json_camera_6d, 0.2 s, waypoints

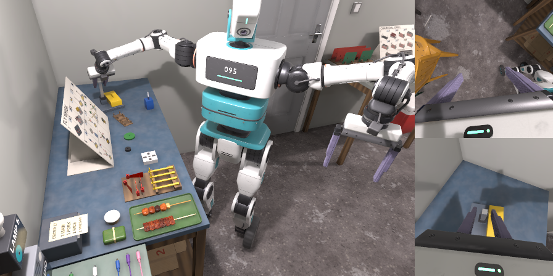R -607 -303 1558, -39 31 86, 82 -31 48, 43. L 425 92 816, -5 80 60, -91 -28 30, 128. Base. Camera 871, 5 -79 -60
{"right": {"position": [-0.607, -0.303, 1.558], "rotation": [-0.416, -0.899, 0.135, 0.819, -0.307, 0.485], "gripper": 0.043}, "left": {"position": [0.425, 0.092, 0.816], "rotation": [-0.414, 0.535, -0.736, -0.909, -0.285, 0.305], "gripper": 0.128}, "base": [0.000, 0.000, 0.000]}

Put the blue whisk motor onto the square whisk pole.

{"right": {"position": [-0.620, -0.328, 1.495], "rotation": [-0.675, -0.737, -0.046, 0.502, -0.503, 0.703], "gripper": 0.014}, "left": {"position": [0.424, 0.092, 0.816], "rotation": [-0.415, 0.535, -0.736, -0.909, -0.285, 0.305], "gripper": 0.128}, "base": [0.000, 0.000, 0.000]}
